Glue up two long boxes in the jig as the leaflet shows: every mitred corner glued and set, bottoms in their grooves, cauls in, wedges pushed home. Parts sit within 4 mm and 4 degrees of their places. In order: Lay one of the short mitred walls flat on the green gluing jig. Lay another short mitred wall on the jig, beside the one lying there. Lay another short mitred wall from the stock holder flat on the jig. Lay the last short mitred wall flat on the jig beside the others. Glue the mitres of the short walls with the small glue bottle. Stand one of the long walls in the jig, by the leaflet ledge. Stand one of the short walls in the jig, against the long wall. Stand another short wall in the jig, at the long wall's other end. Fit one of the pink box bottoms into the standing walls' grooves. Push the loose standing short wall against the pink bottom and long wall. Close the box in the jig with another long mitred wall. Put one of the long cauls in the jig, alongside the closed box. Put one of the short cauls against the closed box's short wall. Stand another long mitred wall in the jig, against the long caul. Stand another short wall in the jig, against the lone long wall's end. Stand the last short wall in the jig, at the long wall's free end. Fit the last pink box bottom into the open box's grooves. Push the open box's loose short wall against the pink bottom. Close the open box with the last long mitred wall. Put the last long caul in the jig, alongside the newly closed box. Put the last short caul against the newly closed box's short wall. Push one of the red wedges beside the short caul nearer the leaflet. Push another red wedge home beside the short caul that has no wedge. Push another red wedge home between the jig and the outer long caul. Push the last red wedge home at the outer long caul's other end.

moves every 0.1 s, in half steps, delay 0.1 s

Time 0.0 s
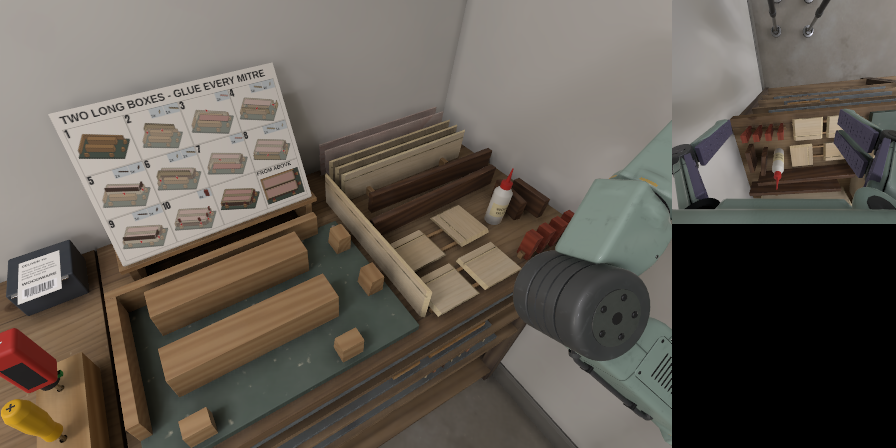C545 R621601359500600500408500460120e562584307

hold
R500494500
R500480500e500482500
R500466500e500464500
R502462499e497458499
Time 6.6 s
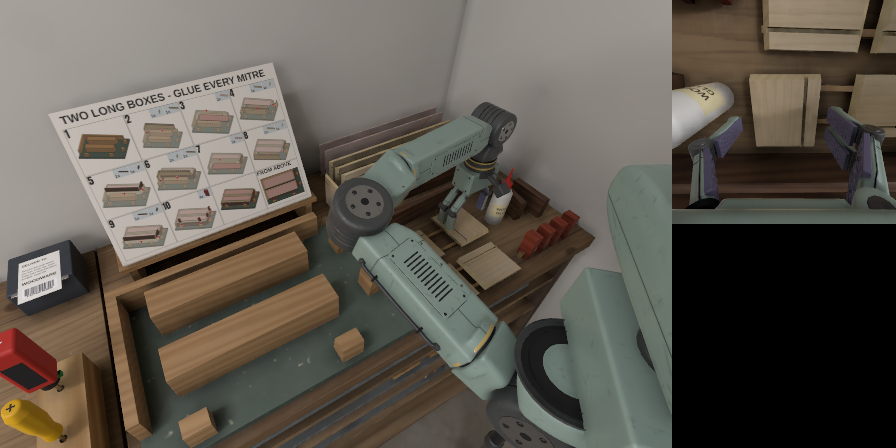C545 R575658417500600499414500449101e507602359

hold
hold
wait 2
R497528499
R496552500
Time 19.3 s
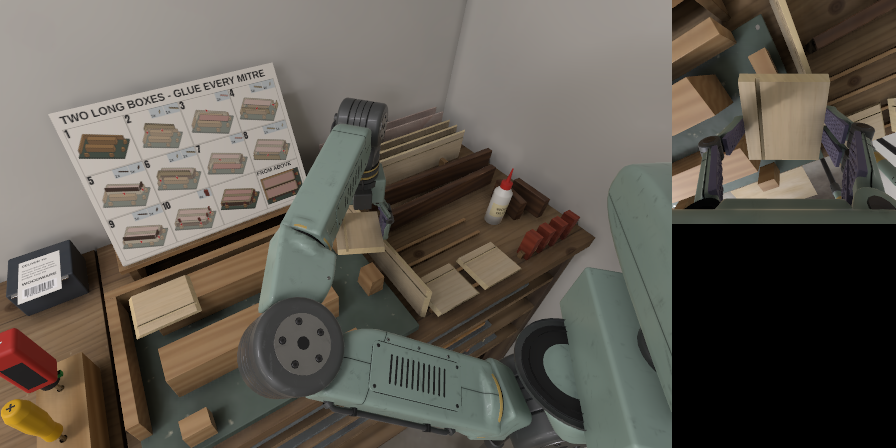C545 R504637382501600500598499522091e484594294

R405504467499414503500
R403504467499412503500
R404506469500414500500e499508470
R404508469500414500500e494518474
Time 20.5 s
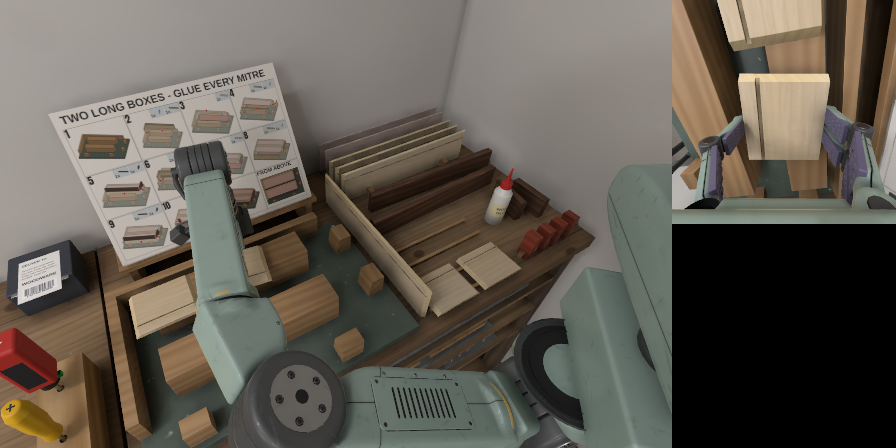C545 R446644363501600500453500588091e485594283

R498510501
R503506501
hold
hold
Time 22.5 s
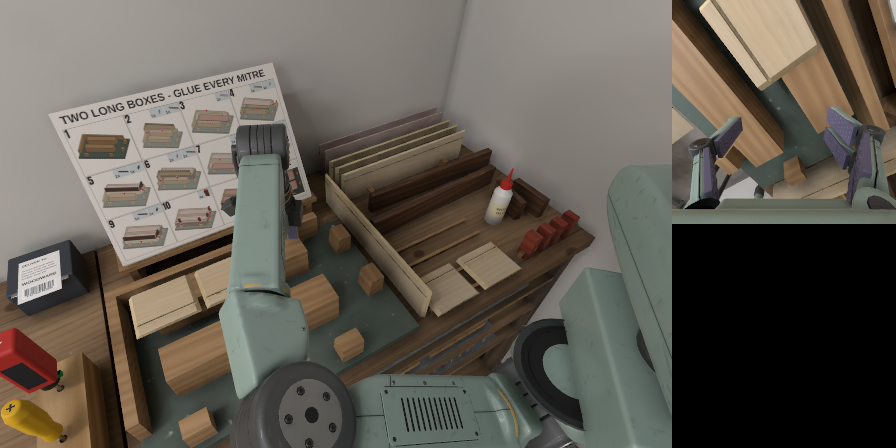C545 R480637368499600500527500596101e487592280

R609508519499570498500
R612508518499572498500
R610510517499570498500
R611510518499572498500
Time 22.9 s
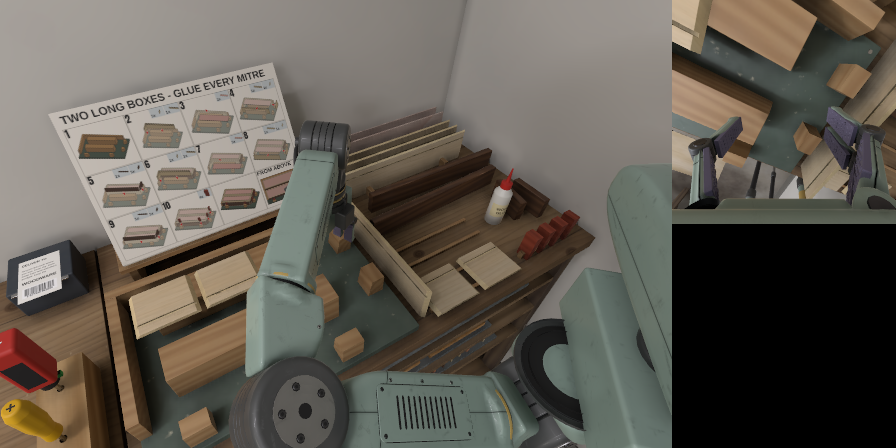C545 R499638371499600500565501576101e485594285

R611508518499572498500
R611508518499570498500e486518563
R611510518501570497500
R611510518501570497500
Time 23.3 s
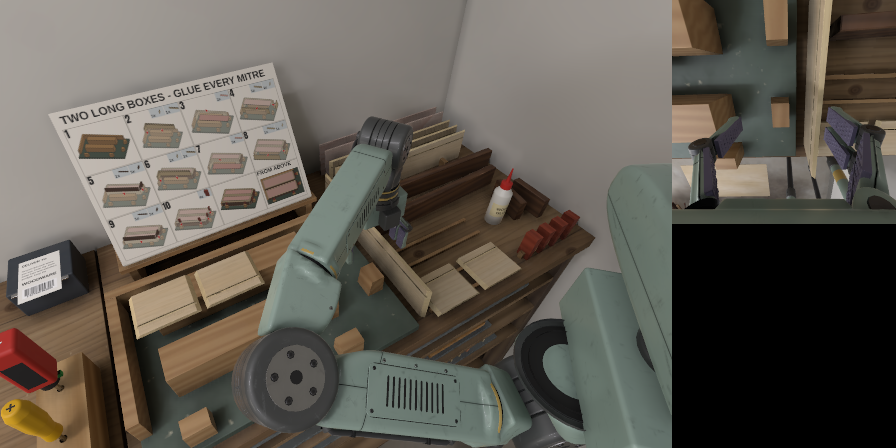C545 R522640375499600500594501535101e483597298

R610512517499570498500
R608512517499570498500
R606514518499570498500
R608516517499570498500
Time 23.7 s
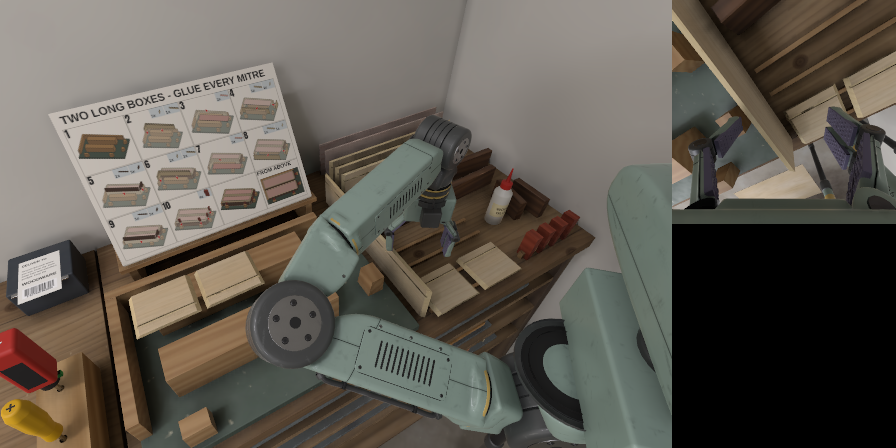C545 R547643379499600500598501478101e485597316

R608520517499568498500
R608524517501570497500e535518609
R606528518501568497500e540520607
R601534516502566499500e546520600
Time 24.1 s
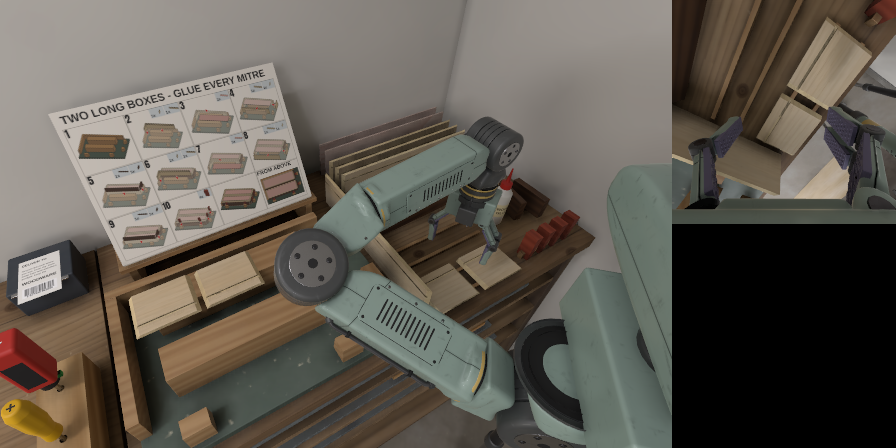C545 R567647382500600500579500439101e492600338

R585546514500554500500e545524586
R569556511499544498500
R544544508501528497500
R519520503501512497500
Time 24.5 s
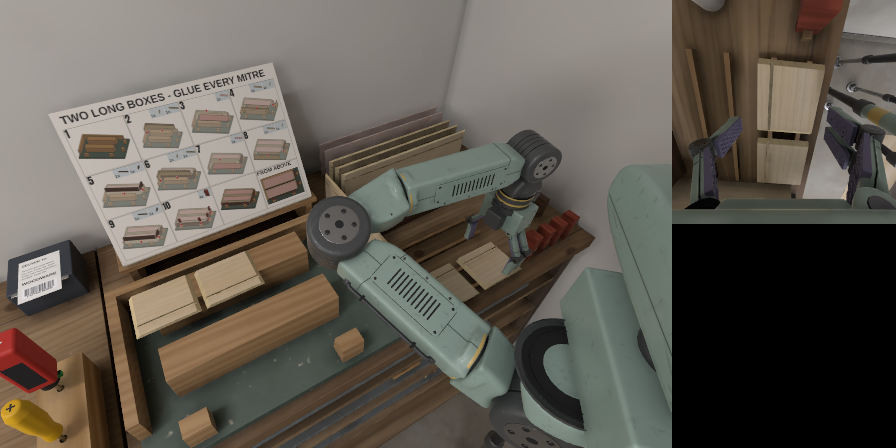C545 R584657385499600499550500414101e500605353

R504506500
hold
hold
hold
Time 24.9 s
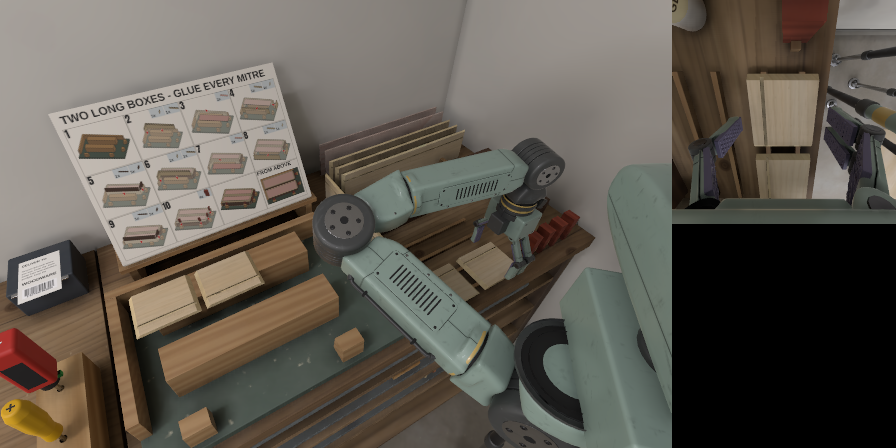C545 R585658385500600500549500413101e500605354

hold
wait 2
R498528501
R496552501
R496546501
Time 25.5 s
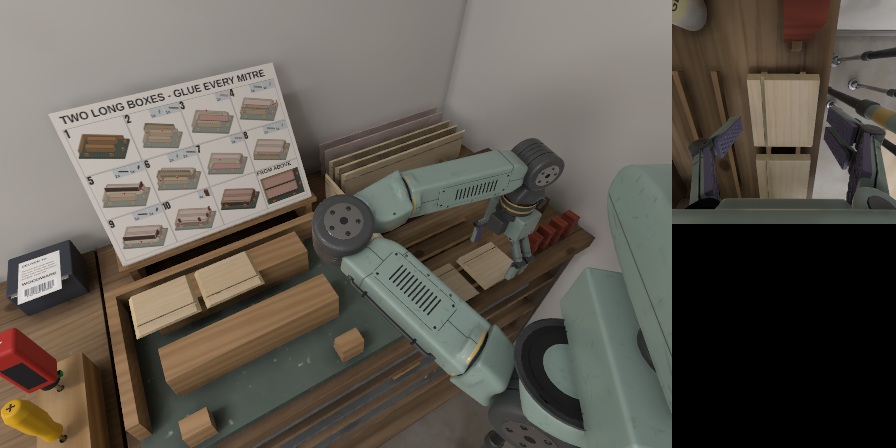C545 R584662385500600500550500413101e500608354

R498520501
hold
hold
R500500500500500500479
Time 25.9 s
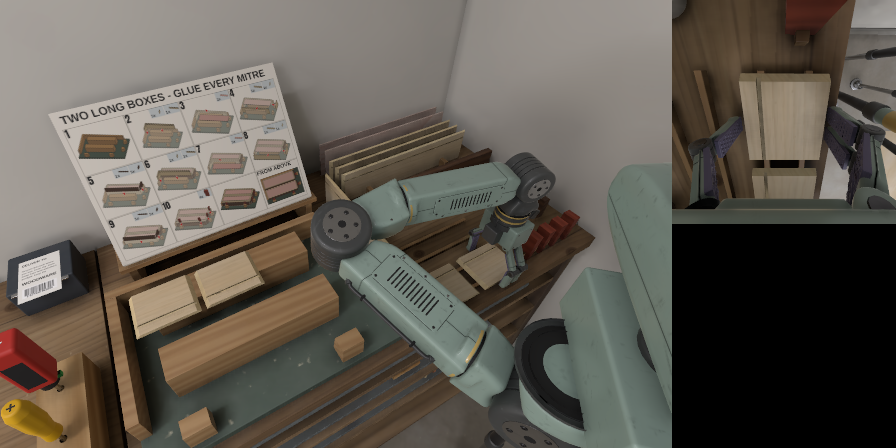C545 R584666385500600500550500413101e499609354

hold
hold
hold
hold
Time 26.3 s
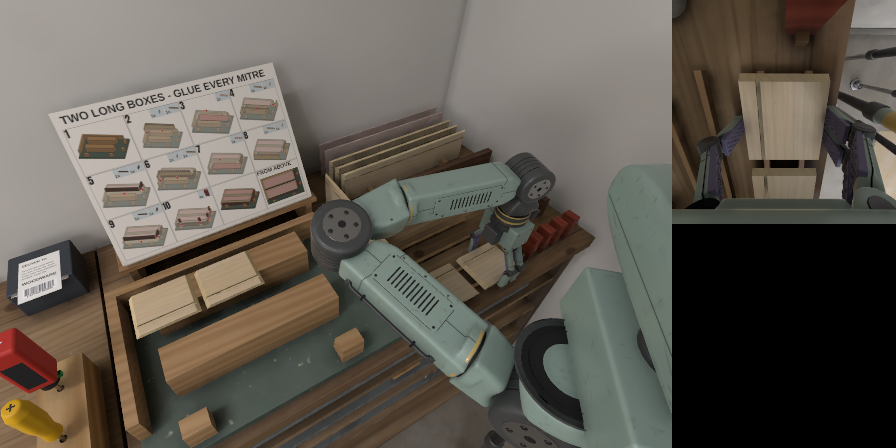C545 R584666385500600500550500413092e499609354

hold
hold
hold
R492454497500496500500
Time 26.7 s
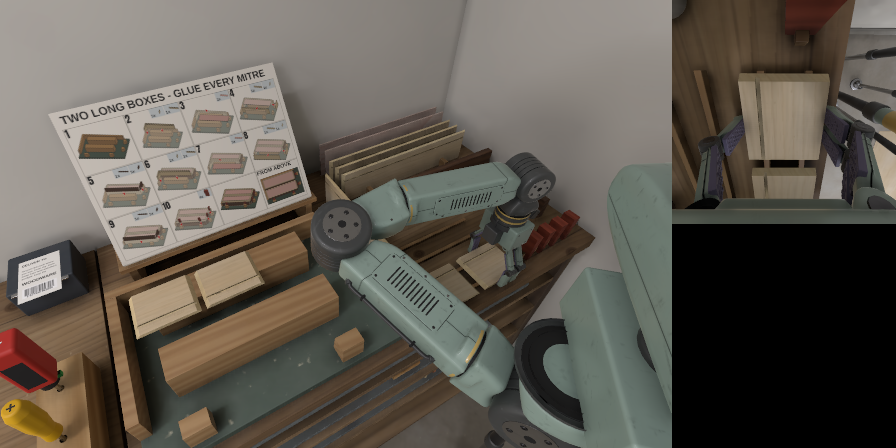C545 R584666385500600500549500413091e499609354

R482412492500490500500
R460396481500476500500
R439412471500462500500
R417438464498450501500
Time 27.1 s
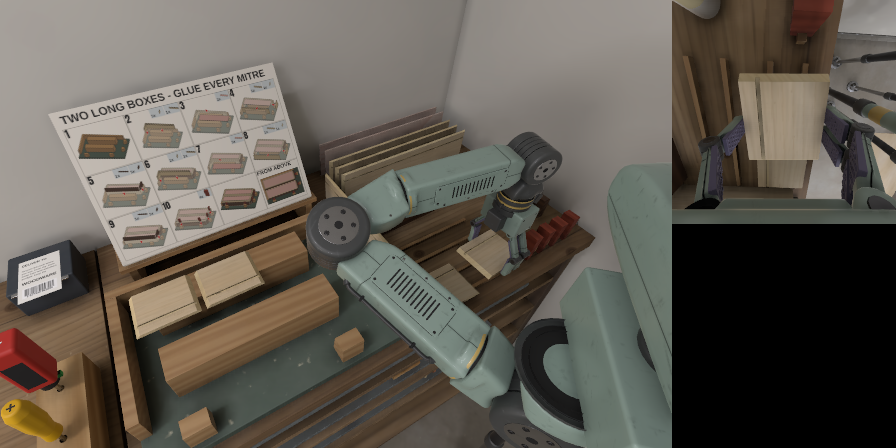C545 R578650383500600501559500420091e495600344

R404456459498444501500e450490395
R398476454498440501500
R392486450498436501500
R393494452498436501500
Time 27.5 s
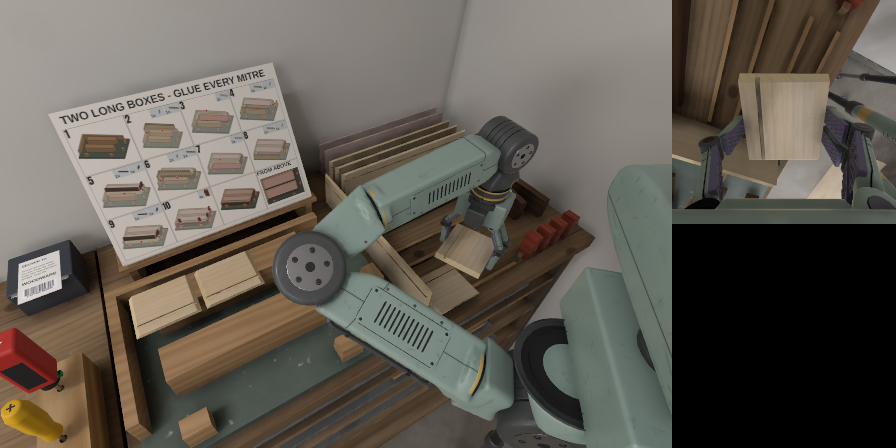C545 R559642374501600501586500449091e485599320

R392496450498434501500
R392498450498434501500
R392500450499436503500
R391500453499436503500e503516383
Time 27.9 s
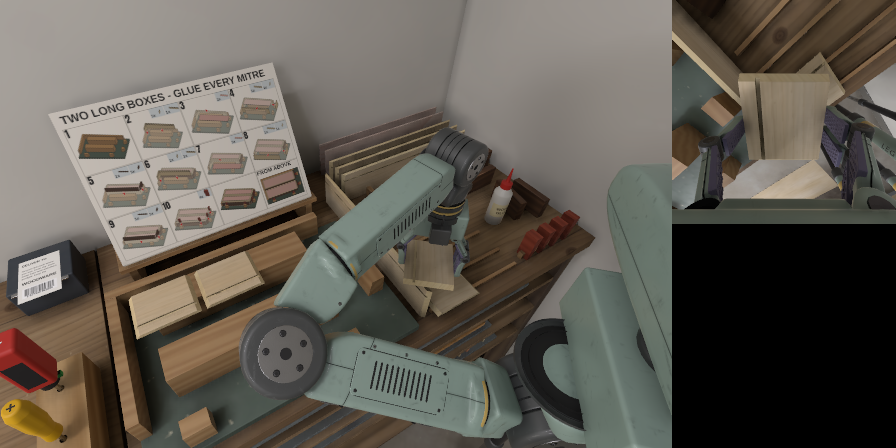C545 R537641364501600501600499493091e482602292

R394500454498436501500e513510392
R393500452498436501500e531484384
R392498450498436501500e543472391
R395498451499436503500e539484409
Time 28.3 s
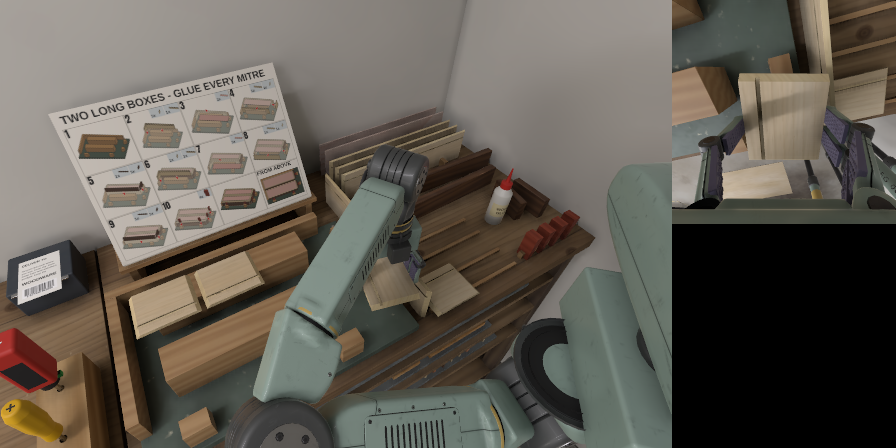C545 R512641353501600500591499542091e487601269

R391498453499434503500
R392500455499436503500
R393498452501436502500
R393498452501436502500
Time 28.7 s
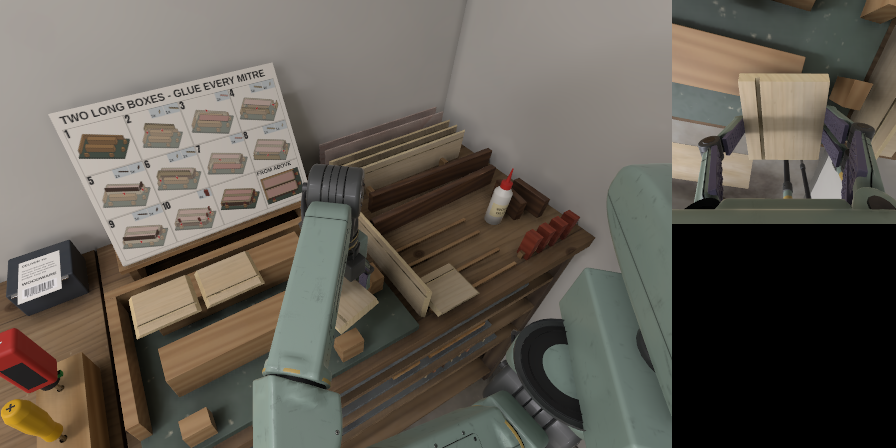C545 R490640344501600500562500579091e493600256

R394498454498436501500
R391500453498436501500
R393500452499436503500
R393500452499436503500
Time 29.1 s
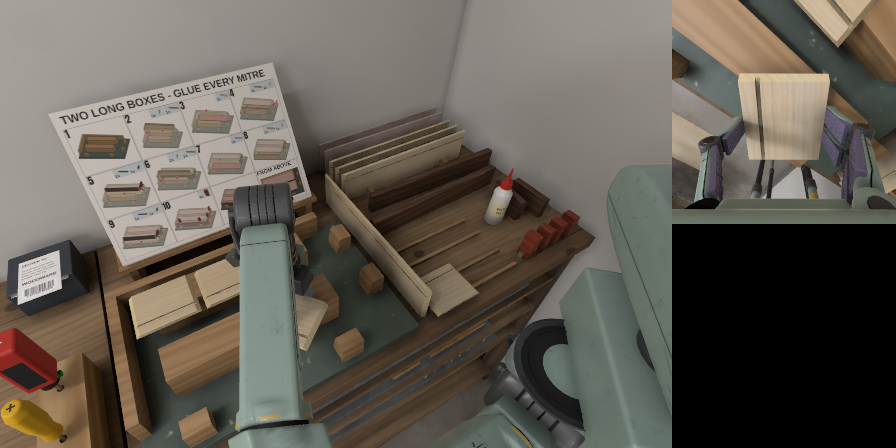C545 R471640335501600500526500597091e497598251

R396500455499438503500
R394502456501438502500e496500506
R392506455501436502500e491504510
R397518457499438503500
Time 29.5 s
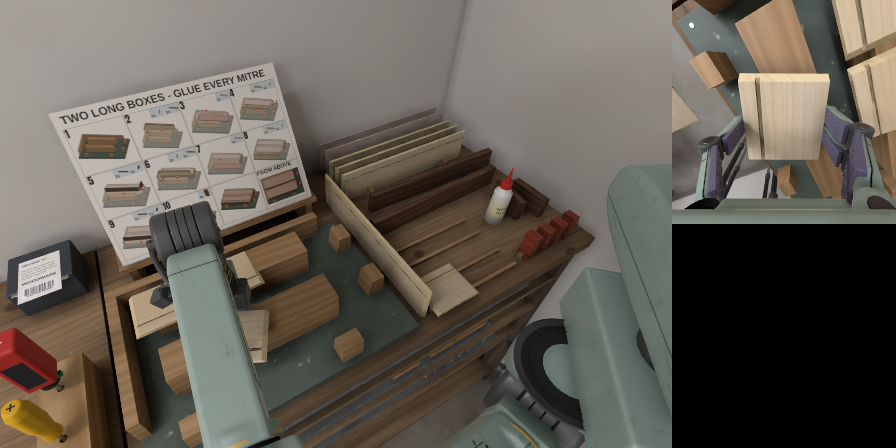C545 R449640325501600500481500598091e497598251

R407526462499446503500
R442526478499466503500
R477518492
R499512503
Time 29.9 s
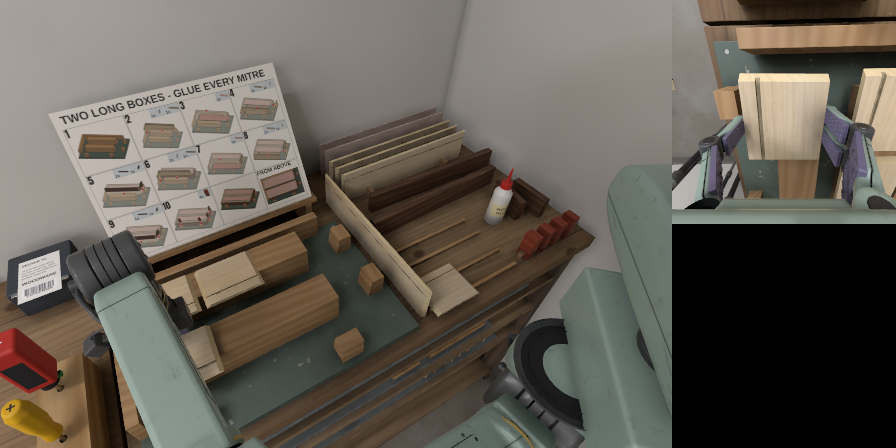C545 R434645318501600500450500587091e494600254

R501506504
hold
hold
R499504503499500498510
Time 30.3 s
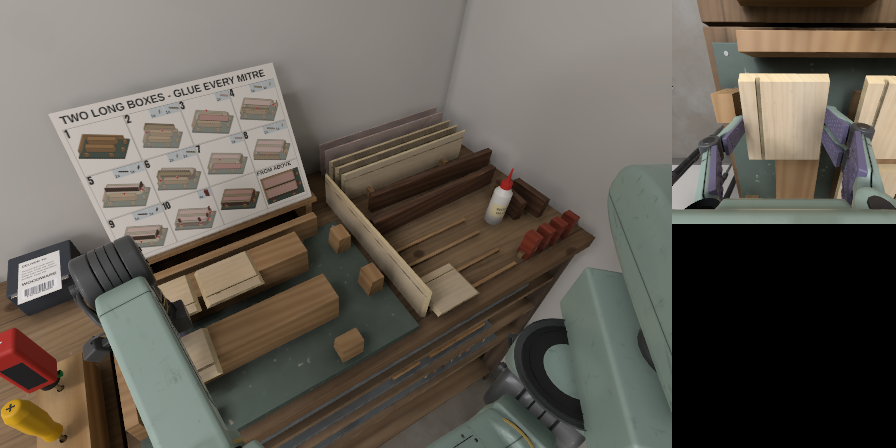C545 R434645318500600500451500587091e495600253

hold
hold
hold
hold
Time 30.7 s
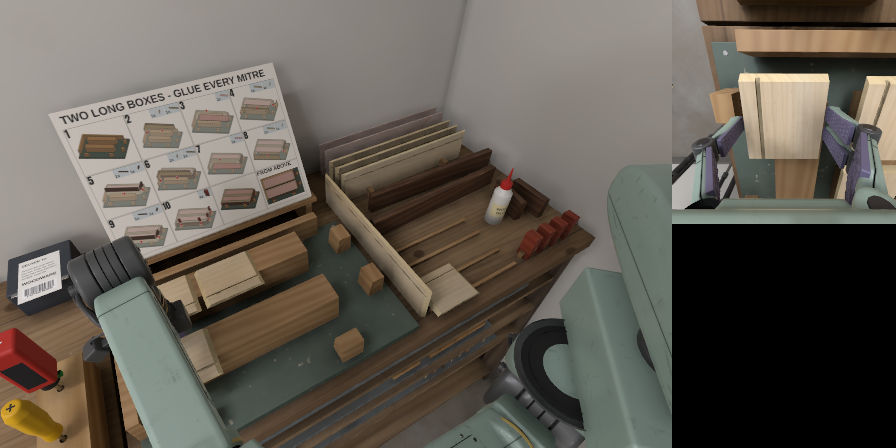C545 R433646318500600500450500587101e494600254

hold
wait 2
R502486499
R508468503500506500500
R538452515501528502500
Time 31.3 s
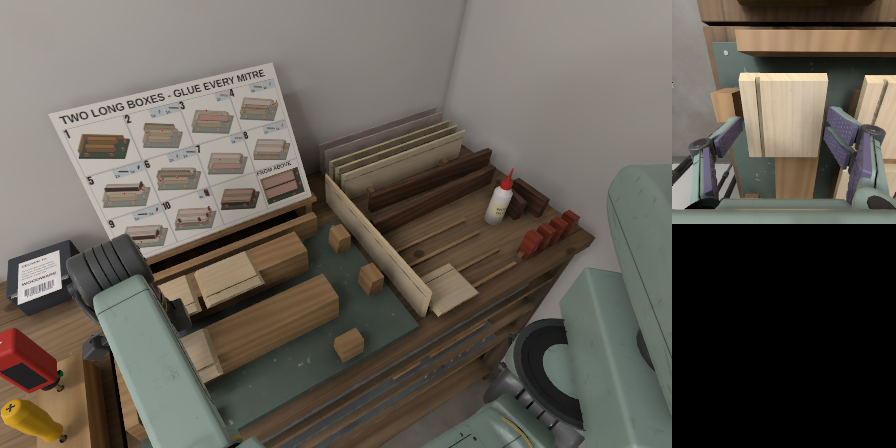C545 R434643319501600500452500588101e495599254

R572448530500552500500
R595462540500570500500
R606480544500578500500
R610496544500580500500
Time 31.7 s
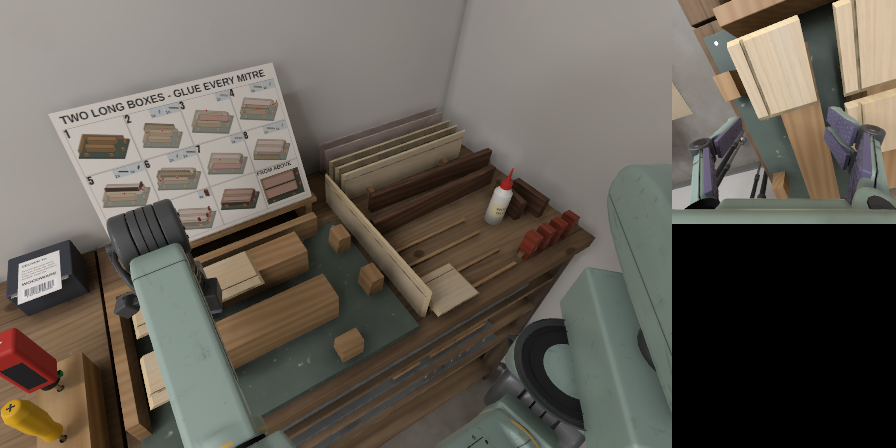C545 R454635327499600500501500600101e498596251

R610500544499580498500e495518493
R611502546499582498500
R611504546499582498500
R611504546501582497500
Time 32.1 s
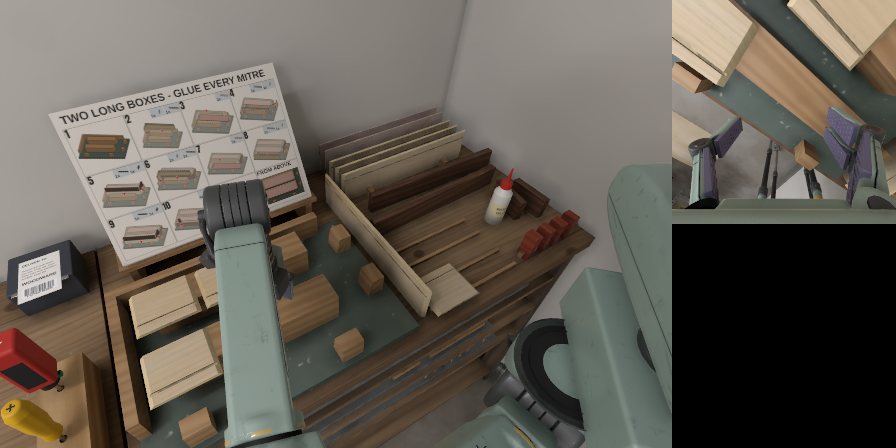C545 R474635335499600500550501587101e496599251

R610504544500580496500
R613504546499582498500
R608504545499580498500e482488542
R611504546499582498500e482480548
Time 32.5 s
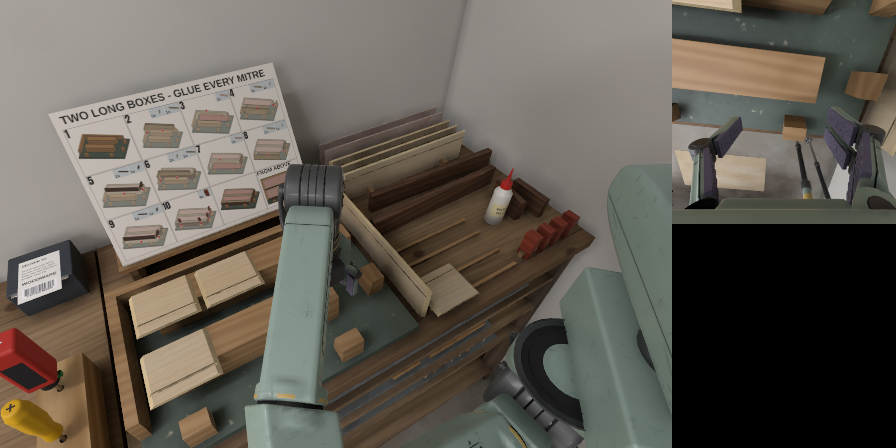C545 R496636344499600500589501546101e492600258

R612502548501582497500
R611504546501582497500
R608504545501580497500
R610504544499580498500
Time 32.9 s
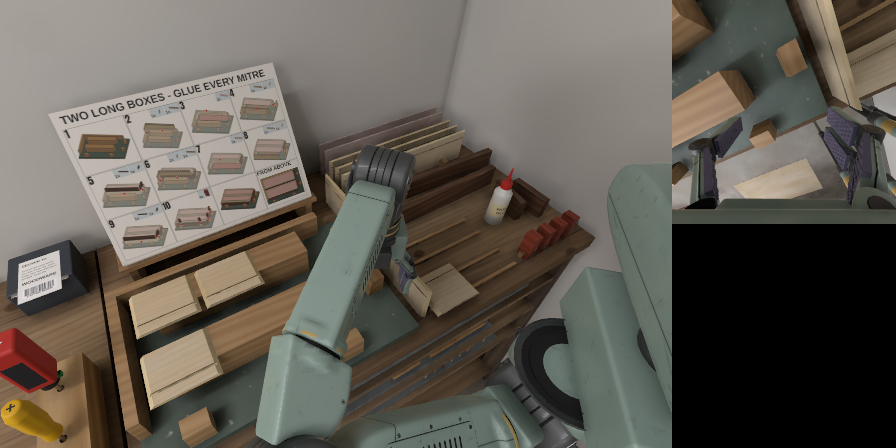C545 R522637355499600500598501483101e486598272

R614504547499582498500
R611510546499580498500
R608520545501580497500
R598540541501572497500
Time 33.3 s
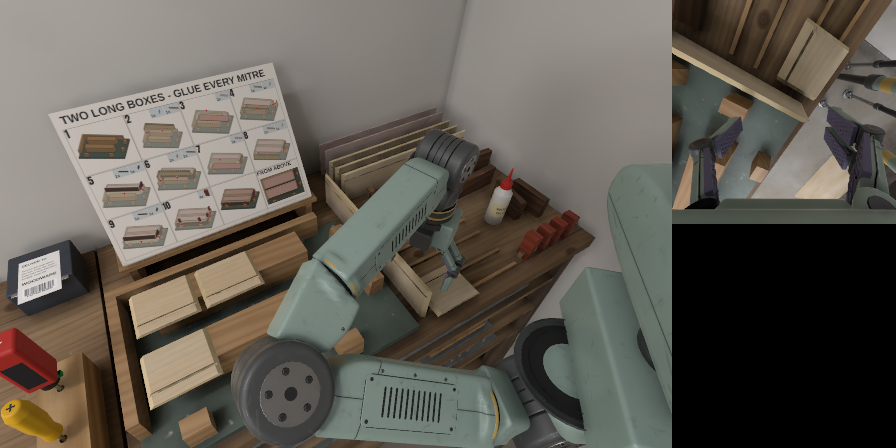C545 R541639363499600500578501438101e483597297

R590560537501564497500
R567582527499548498500
R541588516499530498500
R518566508501514497500
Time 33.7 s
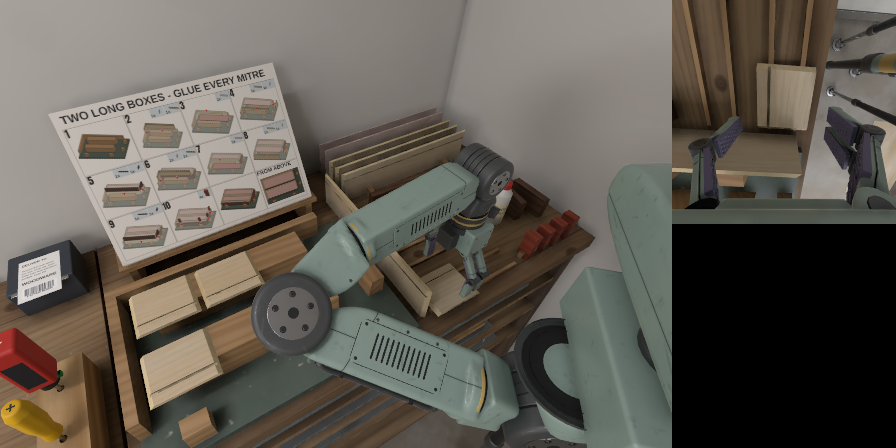C545 R555654369499600499551499414101e483602316

R508532503
R503510501502500499500
hold
hold
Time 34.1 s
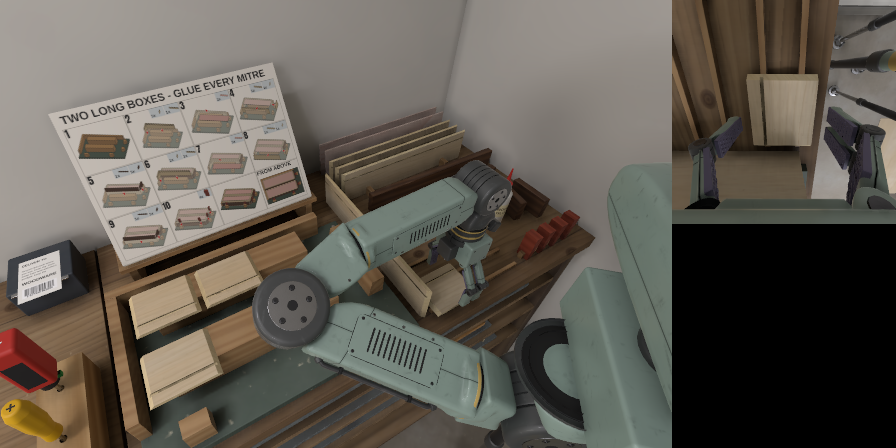C545 R556658369500600500550500413101e483603317

hold
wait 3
R496530501e494520502
R494554502
R496548501
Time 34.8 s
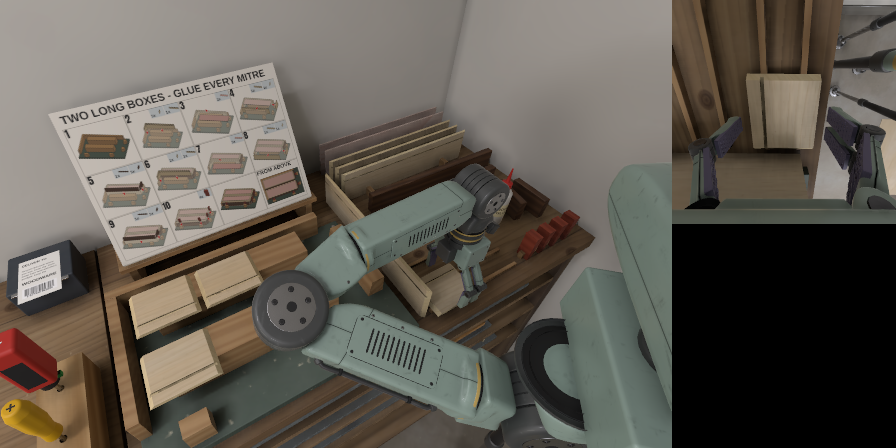C545 R556663369500600500550500413101e482607318

hold
R500502500
R500500500
R500502500500500500479
